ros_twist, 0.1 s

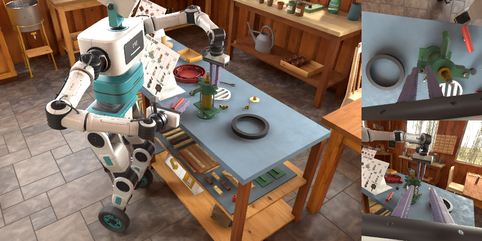R 443 -219 338, 16 98 -14, 99 -16 0, 40. L 500 164 228, 0 0 -100, -92 39 -1, 20. Base. Camera 785 -1251 1037, -26 77 -59, 95 31 -1

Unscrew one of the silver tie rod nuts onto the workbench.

right_twist: {linear: {x: 0.000, y: 0.000, z: 0.000}, angular: {x: 0.00, y: 0.00, z: 0.00}}
right_gripper: {position: 0.040}
left_twist: {linear: {x: 0.001, y: 0.000, z: -0.006}, angular: {x: -0.01, y: -0.01, z: -0.41}}
left_gripper: {position: 0.000}
cmd_vel: {linear: {x: 0.000, y: 0.000}, angular: {z: 0.00}}
